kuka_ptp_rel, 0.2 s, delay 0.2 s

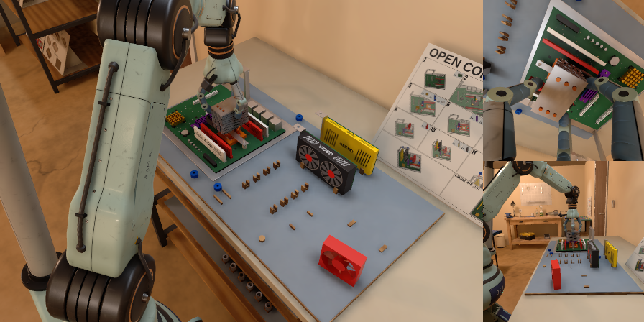R joints -37 25 84 -9 65 -48, 423 313 122, 0 -4 -100, 1 100 -4, 74, tips 0 -45 147, 39 23 146, -38 23 146. Torso joints 208. Base. Camera -29 -344 726, 42 56 -71, 78 -63 -4

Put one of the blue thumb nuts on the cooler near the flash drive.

PTP_REL {A1 -0.11, A2 -0.58, A3 -0.84, A4 0.09, A5 1.41, A6 -0.12}
GRIP(74.4)
